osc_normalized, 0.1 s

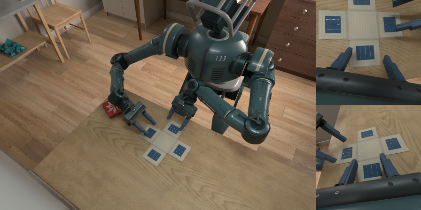R 452 -106 50, 3 87 -50, 100 -3 1, 55. L 359 -22 38, 53 -18 -83, -31 -95 0, 76. Base. Camera 884 242 878, -53 -36 -77, -53 85 -3

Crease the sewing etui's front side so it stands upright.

[0.000, 0.000, 0.000, 0.000, 0.000, 0.000, 0.01, -0.017, -0.003, 0.004, 0.008, 0.005, -0.107, 0.27, 0.000, 0.000, 0.000]
